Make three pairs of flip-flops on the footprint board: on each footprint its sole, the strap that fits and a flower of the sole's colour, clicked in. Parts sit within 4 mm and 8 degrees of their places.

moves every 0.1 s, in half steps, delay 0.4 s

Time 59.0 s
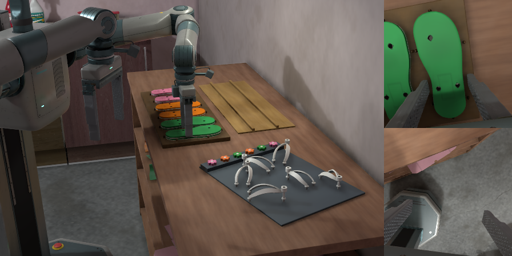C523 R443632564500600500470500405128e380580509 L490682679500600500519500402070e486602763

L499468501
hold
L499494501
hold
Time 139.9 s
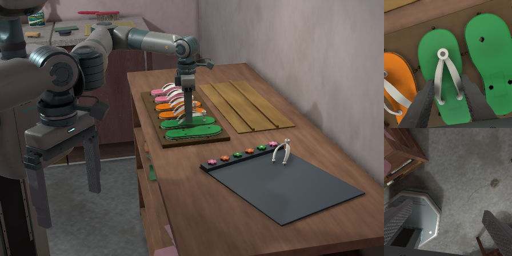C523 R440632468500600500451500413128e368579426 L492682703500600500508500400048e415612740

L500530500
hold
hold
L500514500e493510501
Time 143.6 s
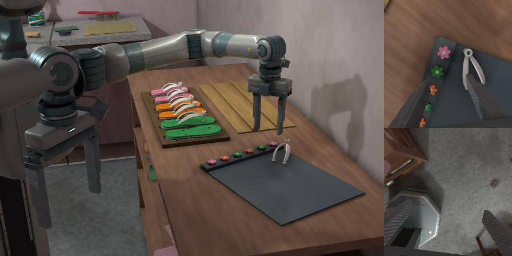C523 R440632468500600500451500413128e368579426 L558670639499600500587501451066e499612703

hold
L499502499500500500500
hold
hold
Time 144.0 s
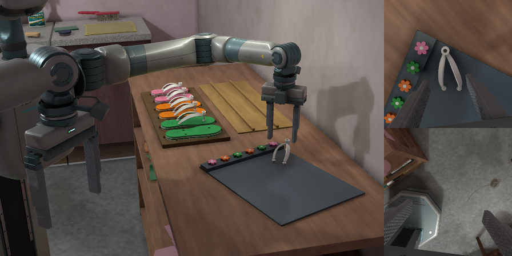C523 R441632468500600500451500413128e368579426 L566673632500600500591500459066e507614693

hold
L499512501
L499530501
L499544501
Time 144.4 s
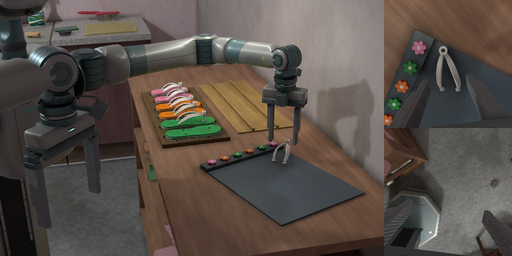C523 R440632468500600500451500413128e367579426 L566675631500600500591500459066e507614692

L497550500
L497544500
L497536500
hold
L497508500
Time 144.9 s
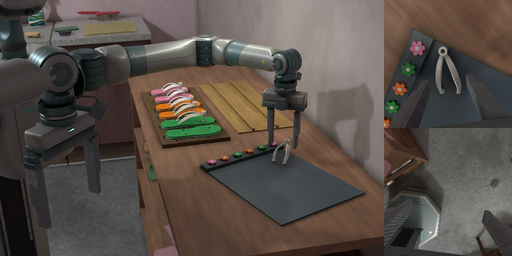C523 R440632468500600500451500413128e367579426 L566679631500600500591500459066e507616692

hold
L497500500499500499460
L499498501500500500460
L499498501500500500460
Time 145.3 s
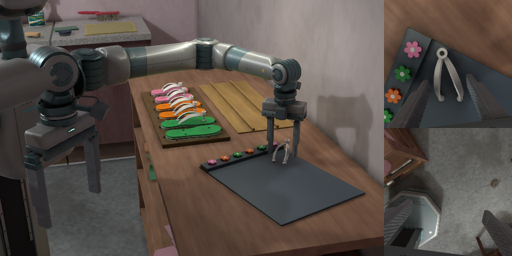C523 R440632468500600500451500413128e368579426 L566685631500600500591501459066e507618692

L499498501500500500490
L497498500500500500490
L497498500500500500490
hold
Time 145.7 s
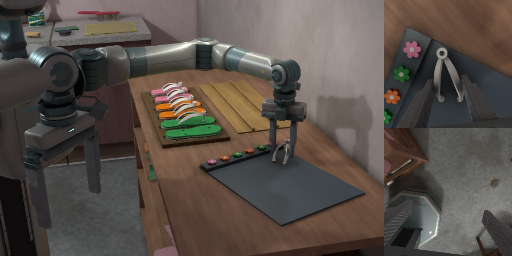C523 R440632468500600500451500413128e368579426 L566686631500600500591500459048e507618692

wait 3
L499474499
L497450500e503478497
L491422505499502499500
L479410516500504500500
L456416531500512500500
L431430548500522500500
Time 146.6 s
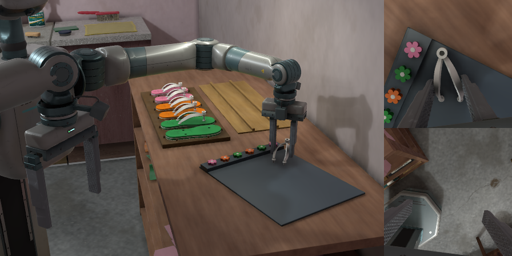C523 R440632468500600500451500413128e368579426 L566684631500600500591500459048e507618692

L410452564500530500500
L397470573501534501500
L389486580500534503500
L386494580500536503500
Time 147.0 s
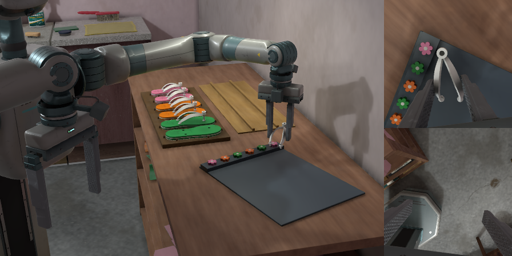C523 R440632468500600500451500413128e368579426 L562671634500600500589500455048e505613695

L385498581500536503500
L386498580501536501500
L386498580501534501500
L386500580500534503500e387496572
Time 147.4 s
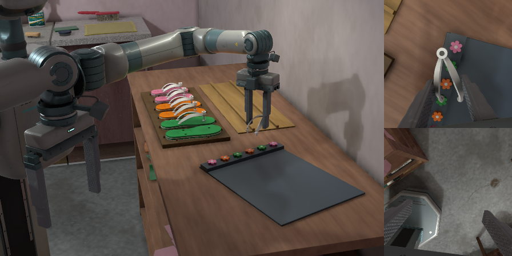C523 R440632468500600500451500413128e367580426 L546666646501600500579499439048e493611709

L385500581500534503500e380502567
L386502580500536503500
L389508577501534501500
L394518573501532501500
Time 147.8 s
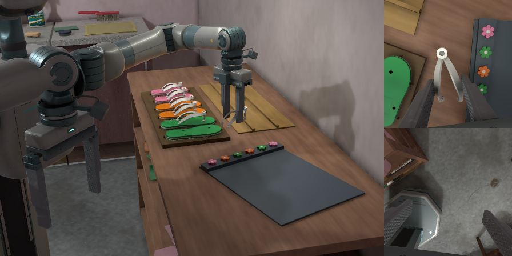C523 R440632468500600500451500413128e368580426 L527666660501600500565500424048e475611723

L411532563500528500500e385504533
L431542548500522500500
L457548530
L476544516
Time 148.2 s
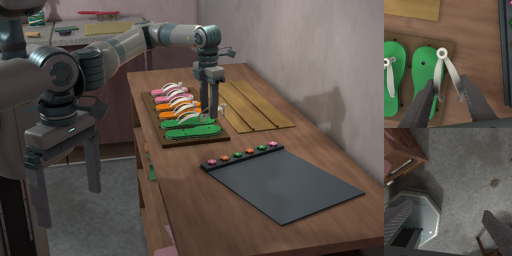C523 R440632468500600500451500413128e368580426 L508667673500600500548500412048e453611734

L490530507
hold
L497502500
hold
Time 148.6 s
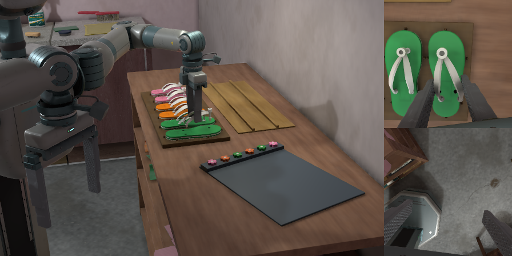C523 R440632468500600500451500413128e368579426 L497674681500600500538500407048e436611739

hold
hold
L500508503500502500500
L500518506
L498524504
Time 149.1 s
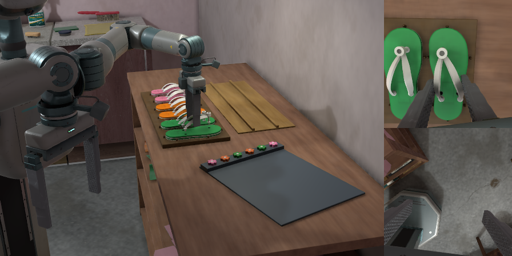C523 R440632468500600500451500413128e368579426 L496677681500600500538500407048e434611739

L497524503
L497524500
L497526500
L499526501e504506499
L500532500
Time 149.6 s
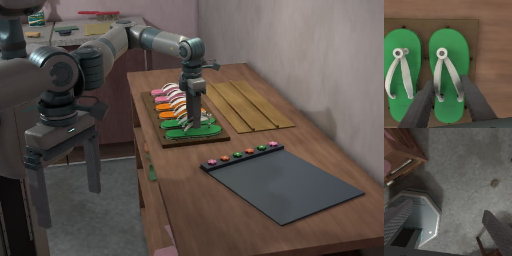C523 R440632468500600500451500413128e368579426 L497680682500600500537500407048e434611739

L499534501
hold
hold
hold
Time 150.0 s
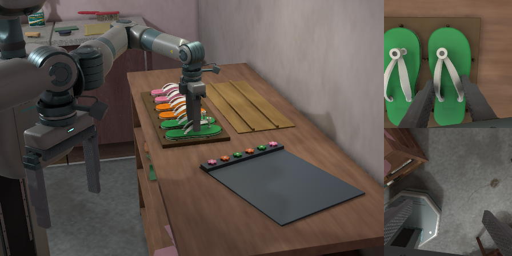C523 R440632467500600500451500413128e368579426 L497682682500600500537500407048e434610739

L500526500
hold
L500518500
L500506500
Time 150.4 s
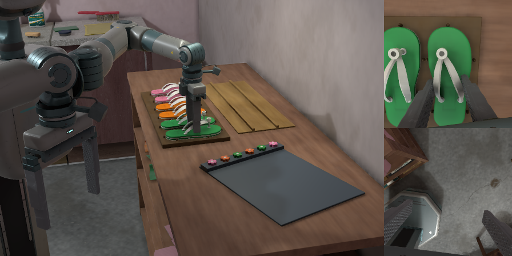C523 R440632467500600500451500413128e368580426 L496683682499600501537501407048e435611739

L500500500499500499515
L500498500
hold
hold
hold
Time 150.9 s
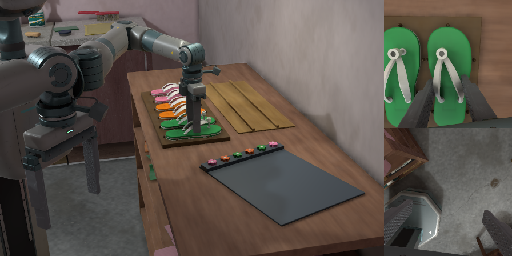C523 R440632467500600500451500413128e368580426 L496683682499600501537501407048e435611739

hold
hold
L497476500
L499452499
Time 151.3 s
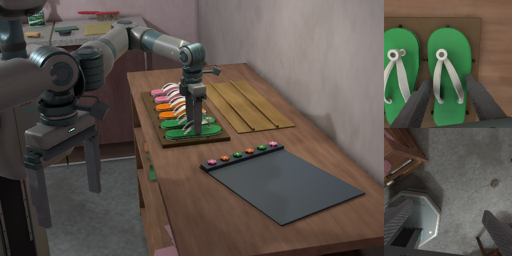C523 R440632468500600500451500413128e368580426 L497683682500600500537500407063e434611739

L510436493e517506498
L528436486
L563448471500496500500
L590462457500492500500
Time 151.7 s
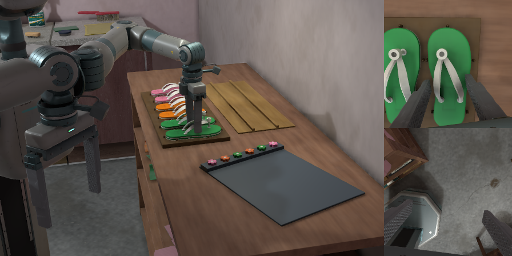C523 R441632468500600500451500413128e368580426 L497681682500600500537500407063e434611739

L614478444500490500500
L622488439500490500478
L627494438500490500500
L628496439500490500500
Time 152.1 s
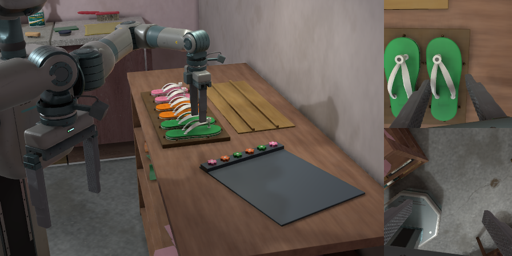C523 R440632468500600500451500413128e368580426 L503671679500600500538500407063e439611738

L628498439500488497500
L628500439500488497500
L627504438500488497500
Re503502500 L624508440500490497500e602504417
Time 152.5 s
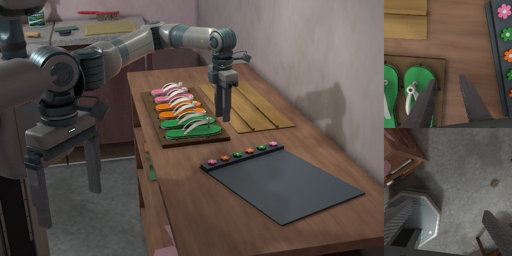C523 R441632468500600500451500413128e368580426 L524669669499600500543500410041e462610730

L609518448500492497500
L590526457500492497500
L561534472
L533538486
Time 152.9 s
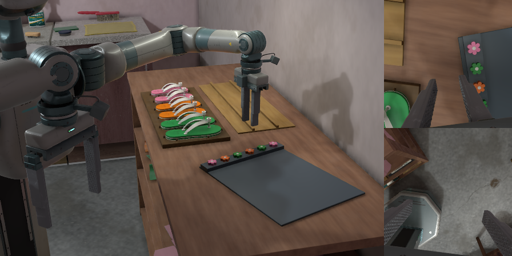C523 R440632468500600500451500413128e368580426 L543670661499600500549500413041e482612718

L514526495
hold
L500502500
hold
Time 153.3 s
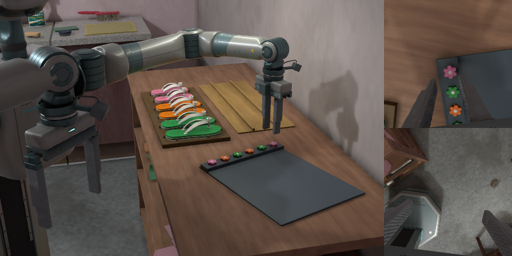C523 R441632468500600500451500413128e368580426 L560674652499600499553500415041e495612707

hold
L497498500
L497504500
L497516500501502499500
L499528501
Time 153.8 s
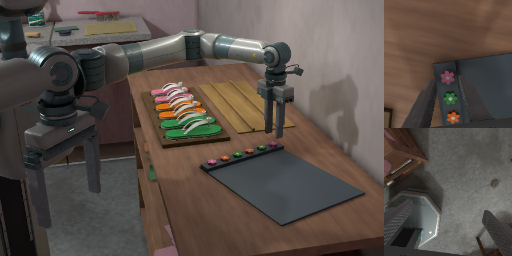C523 R440632468500600500451500413128e368580426 L562678652500600500553500415041e496613706

L499538501
L499538501500502500500
L497534500
L497522500
hold
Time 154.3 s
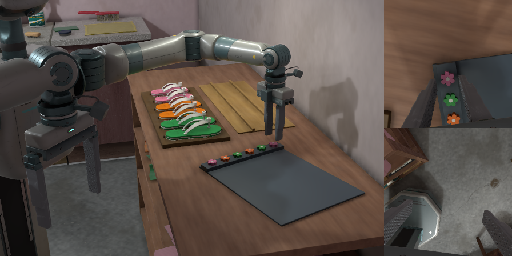C523 R440632468500600500451500413128e368580426 L562680652500600500552500415041e496614706

hold
hold
L497498500500500500460
hold
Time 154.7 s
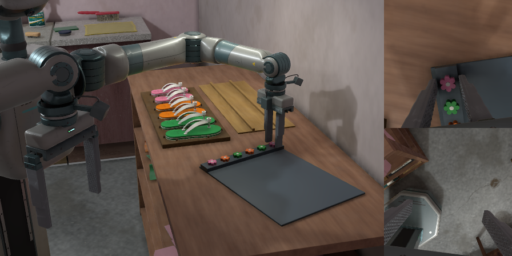C523 R440632468500600500451500413128e368580426 L562686652500600500552500414041e496616706

hold
hold
hold
hold
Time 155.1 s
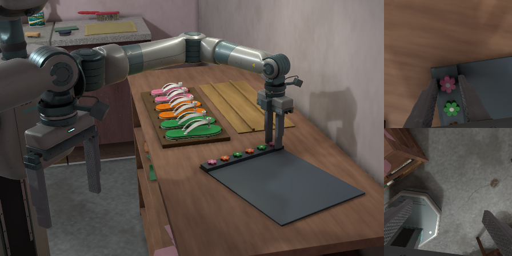C523 R440632468500600500451500413128e368580426 L562687652500600500552500414026e496616706

L497474500
L496448504
L491414514500498500500
L483398529500494500500
L467400553500490500500
L455416578500486500500
L443444602500482500500
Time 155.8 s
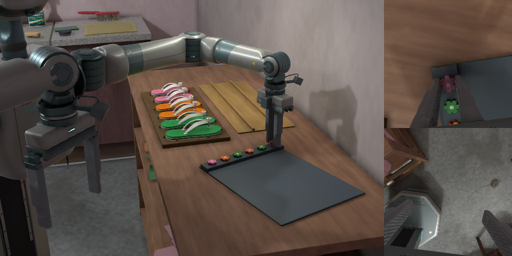C523 R441632468500600500451500413128e368580426 L562684652500600500552500414026e496615706

L437466613500482500500
L432486619501482501500
L431494621501482501500
L432498622501482501500
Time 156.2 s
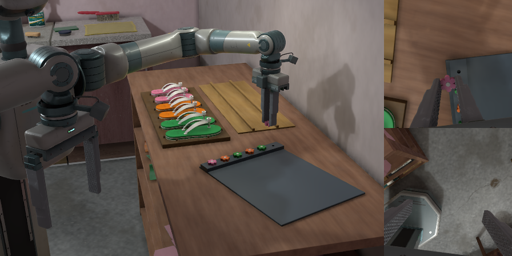C523 R440632468500600500451500413128e368580426 L558668660500600500556500417026e491612711

L432498622500482500500e403502557
L431498621500482500500e405504550
L431498621500482500500e405508544
L431498621500482500500
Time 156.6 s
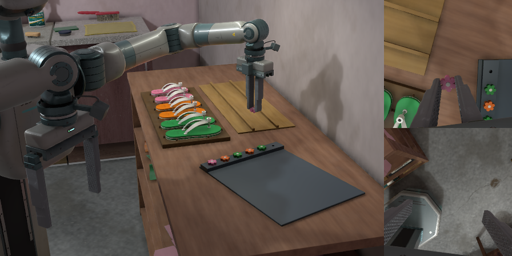C523 R440632468500600500451500413128e368580426 L547664679500600500564500423026e475611723

L432498622501482501500
L432498622501482501500
L432498622501482501500e417504524
L431498621500482500500
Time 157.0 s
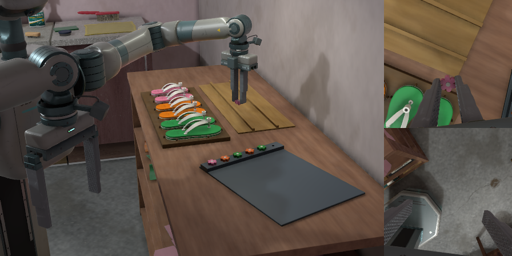C523 R440632468500600500451500413128e368580426 L536664700500600500572499431026e458611732

L431498621500482500500e417486515
L431498621501482499500e420476512
L432496622503482500500e427478509
L431496621503482500500e439488506
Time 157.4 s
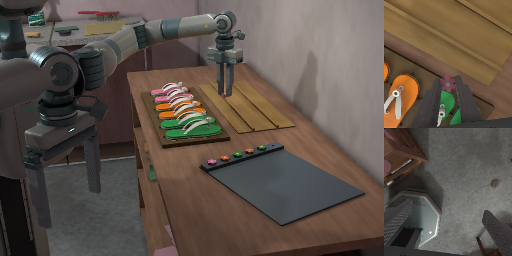C523 R440632468500600500451500413128e368580426 L525664720500600500579500438026e442611737

L432496622501482501500e450496504
L432498622500482500500e457498503
L432498622500482500500e464498502
L431498621501482499500e466494501
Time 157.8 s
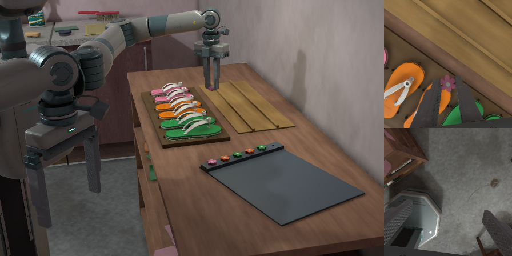C523 R440632468500600500451500413128e368580426 L513665741500600499585500447026e429609739

L431498621503482500500e476494500
L432498619503482500500e486494499
L434496615503482500500e499496501
L440498604503486500500
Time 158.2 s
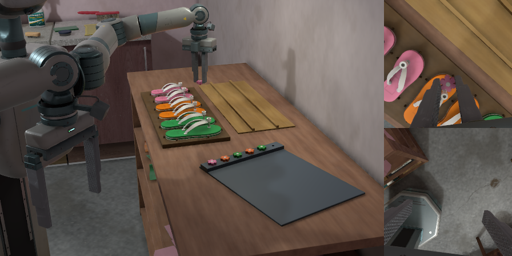C523 R440632468500600500451500413128e368579426 L503664759500600499589500455026e421609740

L448498589503490500500
L459500571503494500500
L469496552
L481496530
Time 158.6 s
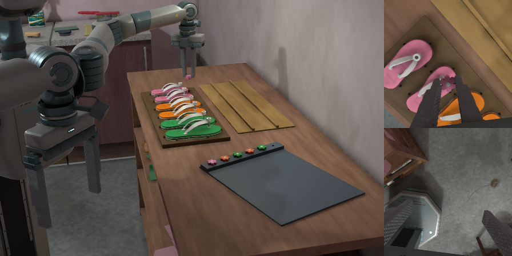C523 R440632468500600500451500413128e368580426 L491665782500600499594500466026e418608740

hold
hold
hold
hold
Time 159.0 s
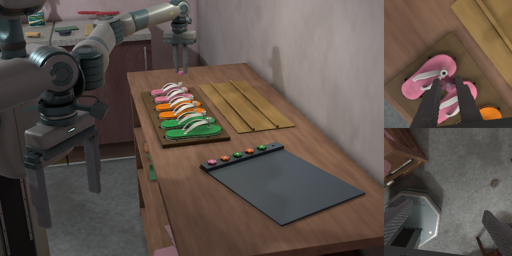C523 R440632468500600500451500413128e368580426 L483665795500600500596500471026e419607740

L497512497500498500500
L497526494
L497536494
L497536497
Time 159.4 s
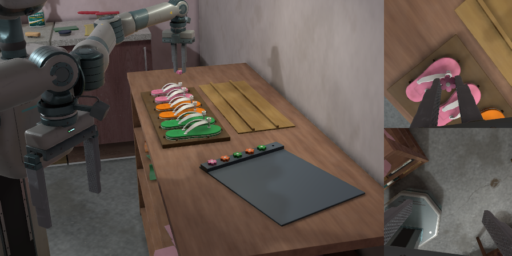C523 R440632468500600500451500413128e368580426 L482665797500600500596500471026e420606740

L496530498
L497524500
L499522499e501520501
L497520500
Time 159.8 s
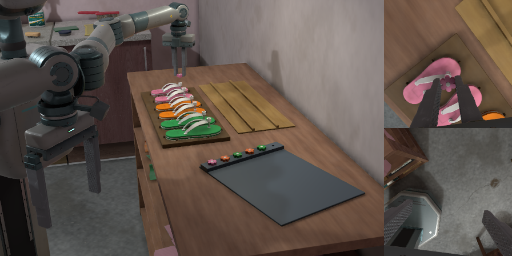C523 R440632468500600500451500413128e368580426 L482669796500600500596500471026e419608740

L499522499
L497520500
L496516498
hold
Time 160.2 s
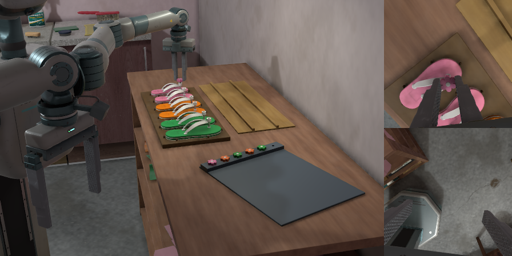C523 R440632468500600500451500413128e368580426 L482674796500600500596500472026e419610740

hold
hold
L497508500
L497500500497500500511
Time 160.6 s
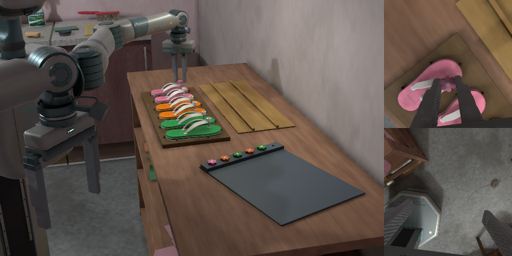C523 R440632467500600500451500413128e368580426 L482675796500600501596500472026e419612740

hold
hold
L496494498500500500500
hold
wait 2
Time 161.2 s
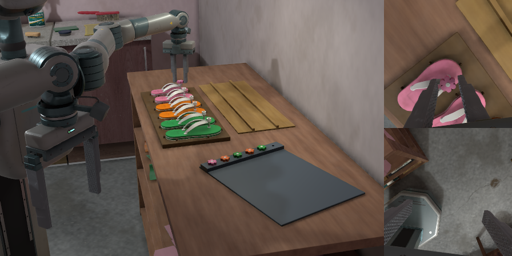C523 R441632468500600500451500413128e368580426 L482676796500600500596500471037e419612740

hold
L500480494
L501462483
L504452451500502500500
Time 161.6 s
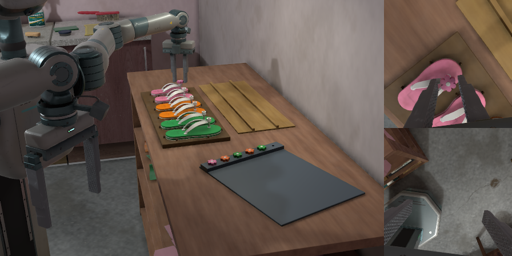C523 R440632468500600500451500413128e368580426 L482675796500600500596500471037e418612740

L509456417500506500500
L514468386500510500500e448498498
L519480368500514500504e452506497
L519492359499516499500e458512498
L521498355499516499500e475510499
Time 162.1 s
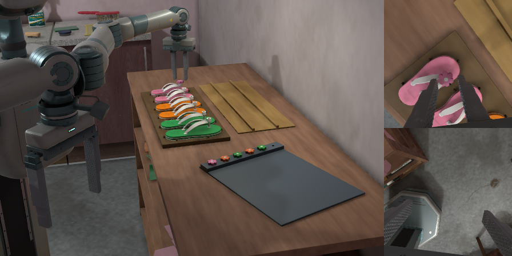C523 R441632468500600500451500413128e368580426 L482671793500600500596500471037e417610740

L520498354497516500500e483510499
L520498354497516500500
L520496354497516500500
L520498354497518500500e513506502
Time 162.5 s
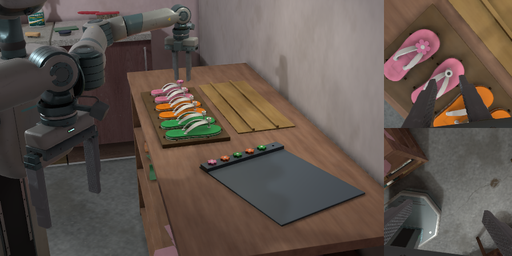C523 R440632468500600500451500413128e368580426 L486667773500600501594501465041e408609740

L520498354497518500500e525506501
L521498352497518500500e540506502
L520498354497516500500e545502503
L521498352497516500500e558500502
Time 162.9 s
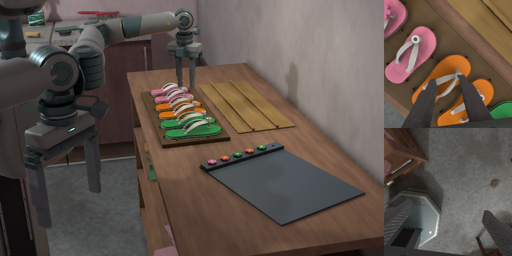C523 R440632468500600500451500413128e368579426 L490667749500600501590501456041e406610739

L521498355497516500500e568500501
L522500354497518500500e584498498
L520498354497518500500e594500494
L520498354497518500500e604502490
